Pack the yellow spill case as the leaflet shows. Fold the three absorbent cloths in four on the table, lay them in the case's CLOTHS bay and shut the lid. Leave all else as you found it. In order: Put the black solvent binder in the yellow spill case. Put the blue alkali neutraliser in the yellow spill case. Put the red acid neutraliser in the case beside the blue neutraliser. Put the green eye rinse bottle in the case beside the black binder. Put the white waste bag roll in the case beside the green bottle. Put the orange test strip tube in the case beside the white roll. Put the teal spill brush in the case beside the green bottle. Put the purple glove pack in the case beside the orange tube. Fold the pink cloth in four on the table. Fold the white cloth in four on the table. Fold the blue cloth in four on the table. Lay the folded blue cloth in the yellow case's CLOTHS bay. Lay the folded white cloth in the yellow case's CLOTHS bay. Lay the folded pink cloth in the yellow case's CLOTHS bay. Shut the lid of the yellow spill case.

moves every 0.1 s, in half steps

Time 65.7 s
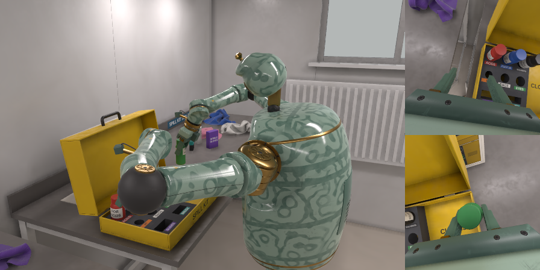C516 R473623611462591518542500591041e556558639 L441614491455586522543500590071e467565407

R484500420
R484500420
R485500417
R483500418
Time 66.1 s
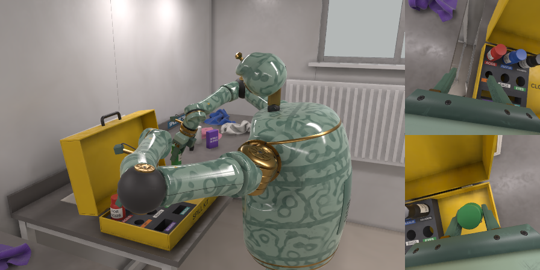C516 R469623593462591518542500591041e543554632 L441614491455587521543500590071e467565407

R484500420
R484498422
R486498421
R485500419
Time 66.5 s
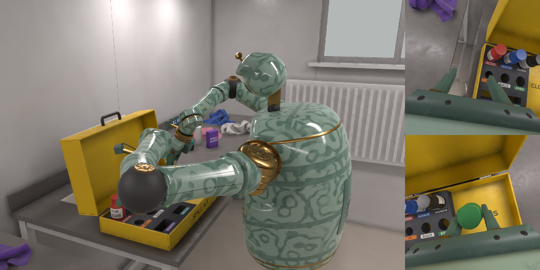C516 R465623576462591518543500591041e530553623 L441614491455587521543500590071e467565407

R484500420
R484500420
R486498421
R485498419
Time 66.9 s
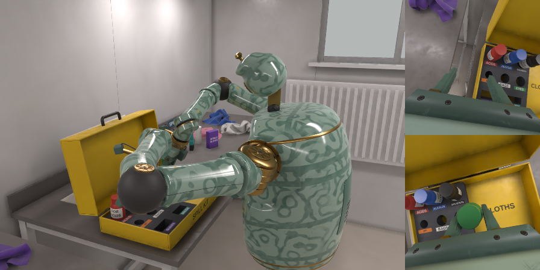C516 R462623559462591518542500591041e518552610 L441614491455587521543500590071e467565407

R486502423
R486508431
R491522453
R497534476
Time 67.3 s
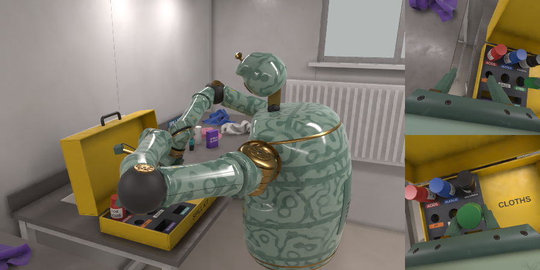C516 R459627546462591518542500591041e511554599 L441614491455587521543500590071e467565407

R501536494
R500528500
R502514500
R502504500
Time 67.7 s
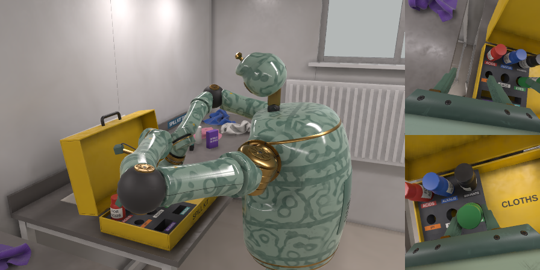C516 R459632546462591518542500591041e509557597 L441614491455587521543500590071e467565407

hold
hold
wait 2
R500500500
R499502502
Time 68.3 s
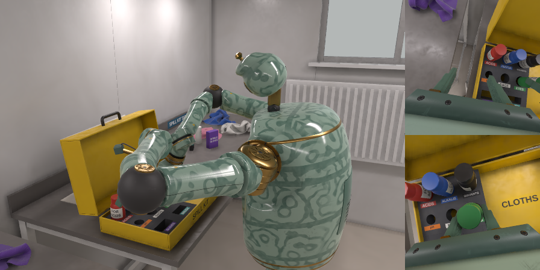C516 R459633546462591518542500591041e509558598 L441614491455587521543500590071e467565407

R499506502
R500508500
R502508500
R502508500
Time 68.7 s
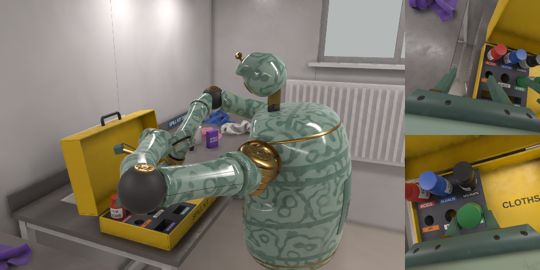C516 R458635546462591518542500591041e509559597 L441614491455587521543500590071e467565407

R502510500
R500510500
R500508500
R502508500
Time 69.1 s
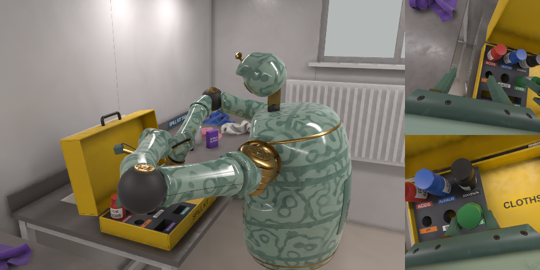C516 R458637546462591518542500591041e508560597 L441614491455587521543500590071e467565407

R502508500
R502508500
R502508500
R502508500e499512502
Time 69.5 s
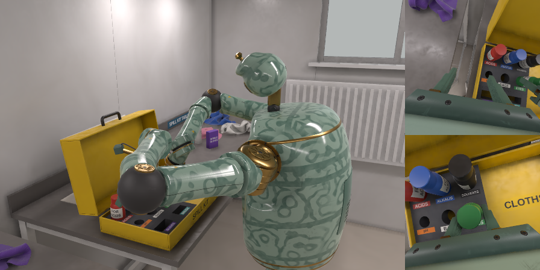C516 R459639546462591518542500591041e508562597 L441614491455587521543500590071e467565407

R500508500
R500508500
R502508500
R502508500
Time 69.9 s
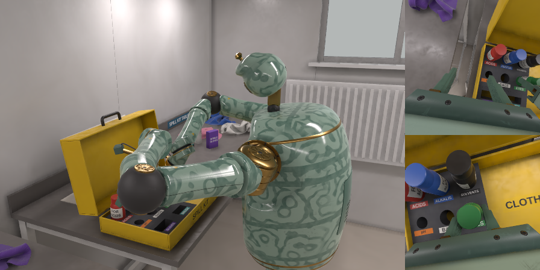C516 R458641546462591518542500591041e507564597 L441614491455587521543500590071e467565407

R502510500
R500510500
R500508500
R502508500
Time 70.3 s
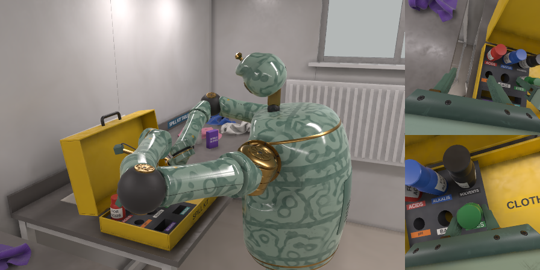C516 R458644546462591518542500591041e507565597 L441614491455587521543500590071e467565407

R502508500
R502512500
R502498500
hold
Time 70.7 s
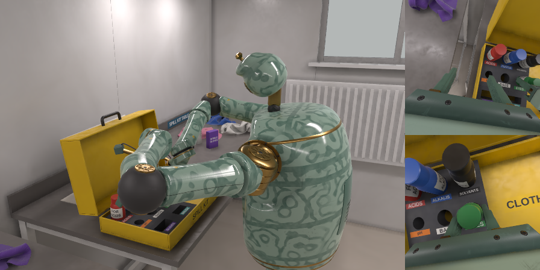C516 R459643546461590518542500591041e507565597 L441615491455587521543500590071e467565407

hold
hold
hold
R500498500
R500500500500500500513
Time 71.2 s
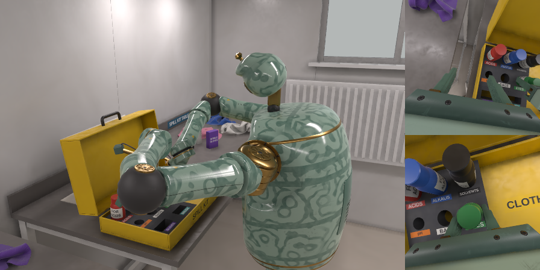C516 R459644546462591518542500591041e507565597 L441614491455587521543500590071e467565407

hold
hold
hold
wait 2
R507484496
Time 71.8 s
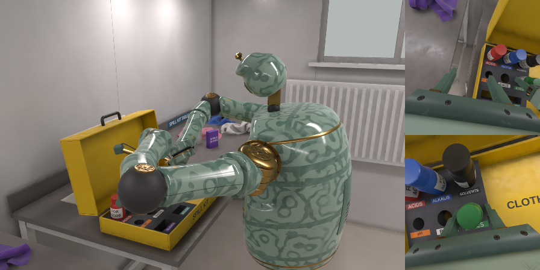C516 R458644546462591518542500591054e507565597 L441614491455587521543500590071e467565407

R515466494
R522452491
R526442490
R528436489
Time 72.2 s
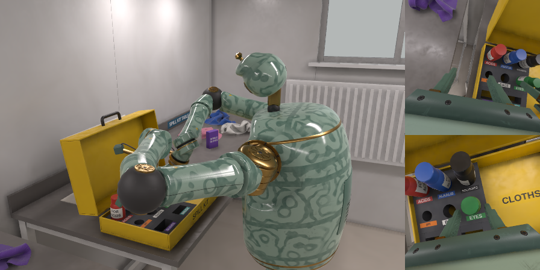C516 R463634544461590518542500591054e509558597 L441614491455587521543500590071e467565407

R530436497500500498503
R533448517499496496500
R534462539499490494503
R535472555498486490500
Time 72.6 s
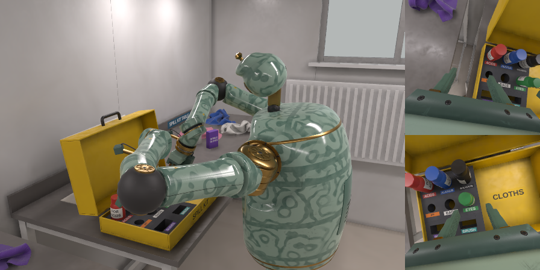C516 R469623548463591516539500592060e514550603 L441614491455587522543500590071e467565407

R535476564498486490503
R536478566498486490500
R535478564498488490504
R538478565498488490500e563502561
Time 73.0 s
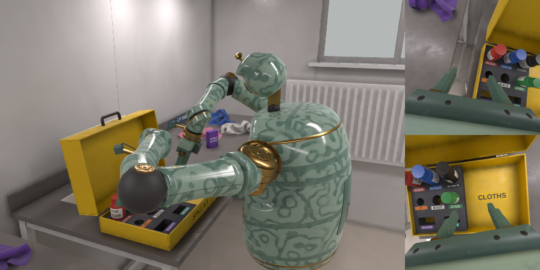C516 R477618561468594510529500596067e527548618 L441614491455587522543500590071e467565407

R538478565498486490500
R532482560498488490500
R526484549498490492503
R521488536501492494500
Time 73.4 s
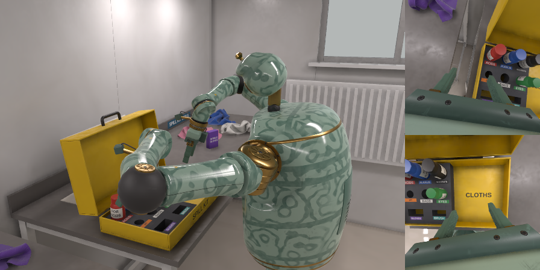C516 R484614574473596505520501598070e540549629 L441614491455587522543500590071e467565407

R516492525501496496500
R507496515500498498500
hold
R500498500
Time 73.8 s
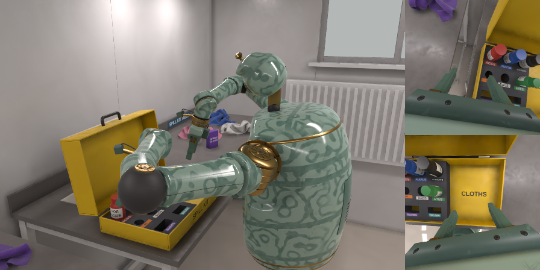C516 R486613577474597504518501598070e544549631 L441614491455587521543500590071e467565407

hold
hold
B500496500
B500489500
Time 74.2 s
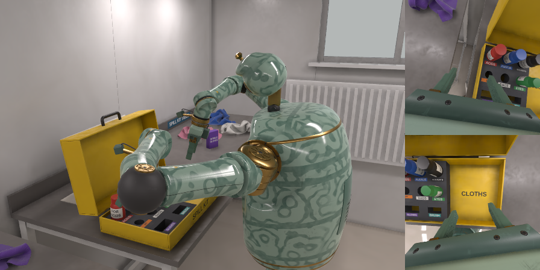C516 R486613577474597505518500598070e545549631 L441615492455587522543500590071e468565408

B501481500
B501473500
B501466500
B501459500
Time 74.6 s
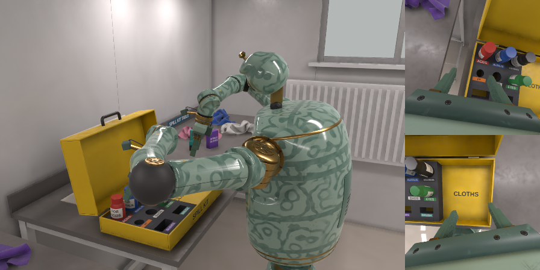C516 R490613588474597504518500598070e549549641 L445614502455587522543500590071e472565418

B502452500
B502448500
B502443500
B502440500
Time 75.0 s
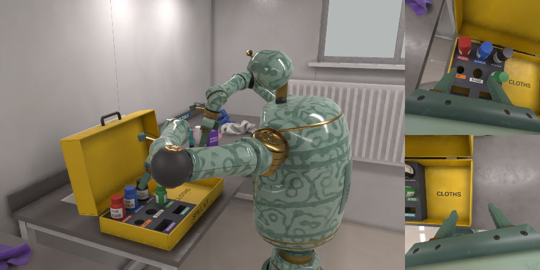C516 R499613608474597504518500598070e557549662 L454615522455587522543500590071e480565438

B502437500
B502436500
B502436500
B502437500
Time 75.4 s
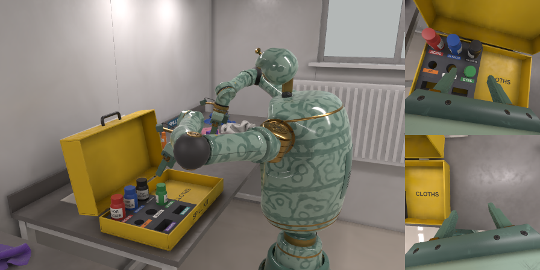C516 R510613634474597504518500598070e568549688 L465614548455587521543500590071e491565464

B501440500
B501442500
B502444500
B502450500
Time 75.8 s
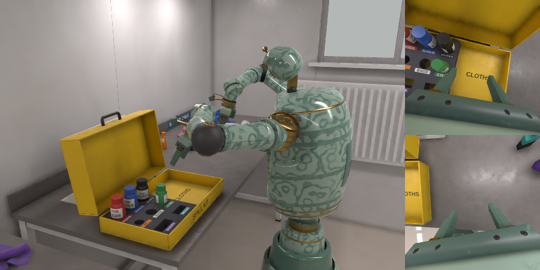C516 R520613657474597504518500598070e578549711 L475614571455587521543500590071e501565487

B501456500
B501462500
B501469500
B501477500
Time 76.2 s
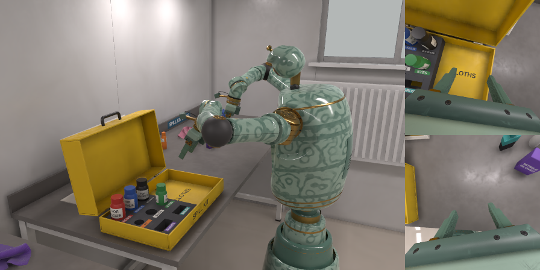C516 R527613673474596504518501598070e585549726 L481614587455587521543500590071e508565502

B501484500
hold
B501495499
B503488497
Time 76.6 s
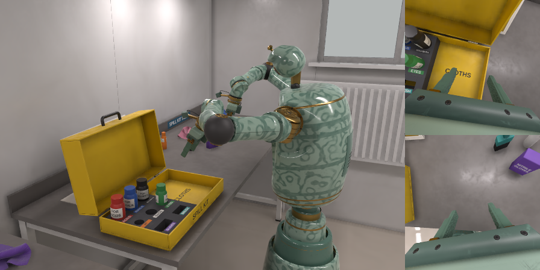C516 R528612676474597505518500598070e587549731 L483614591455587522543500590071e509565507

B505478494
B508467492
B510458490
B512452488
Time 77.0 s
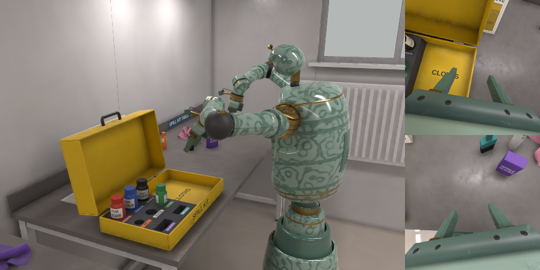C516 R533613692474597505520500598070e592549745 L485614608455587523545500589071e510565523

B513445487
B514439486
B515436484
B516434484
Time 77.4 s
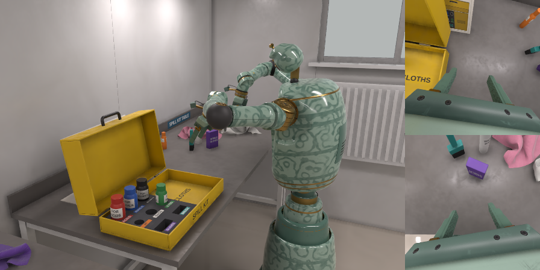C516 R542613722475597506524500597070e604549771 L491614639456587525549500587071e512565553

B515435484
B514438485
B514440486
B513447487
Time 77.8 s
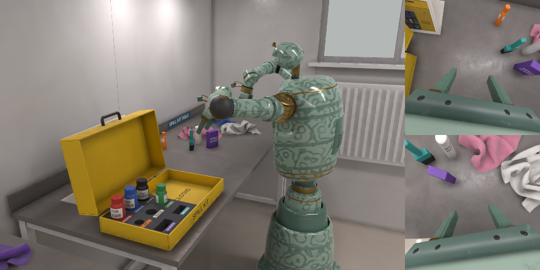C516 R554613752475597507529500596070e618549798 L499614672457587526553500585071e516565585

B512453488
B509462491
B507471493
B505481495
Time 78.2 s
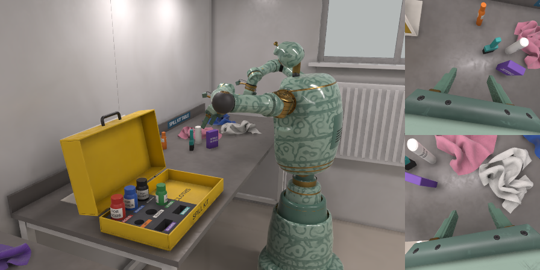C516 R562613771475597508532501595070e627549815 L505614692458587527555500583071e519565605

hold
hold
hold
hold
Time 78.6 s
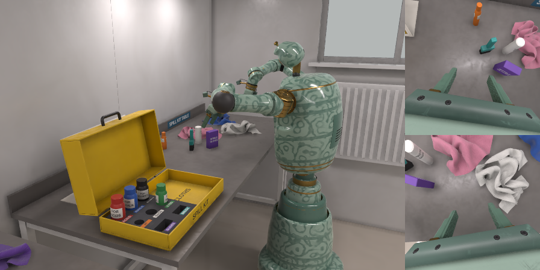C516 R562613773475597508532500595070e628549818 L505614694458587528556500583071e519565607

hold
hold
hold
R486500491 L487500505
